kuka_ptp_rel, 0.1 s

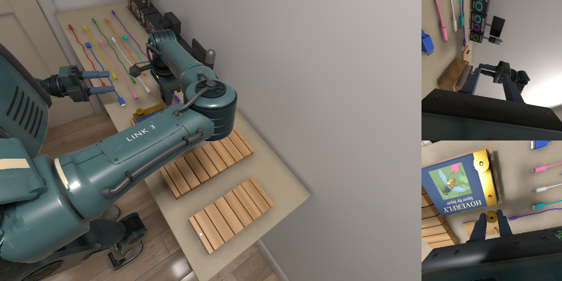R joints 87 4 -104 79 -90 76 -97, 451 46 107, 0 0 -100, 13 99 0, 24. L joints -23 67 -44 130 80 44 -136, 325 188 135, 89 -45 2, 0 5 100, 50. Torso joints 434. Base. Camera 180 -378 665, 43 31 -85, 74 -65 14

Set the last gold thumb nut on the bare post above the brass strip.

R: PTP_REL {A1 0.05, A2 0.01, A3 -0.05, A4 0.68, A5 -0.12, A6 -0.04, A7 0.67}
R: GRIP(0.1)
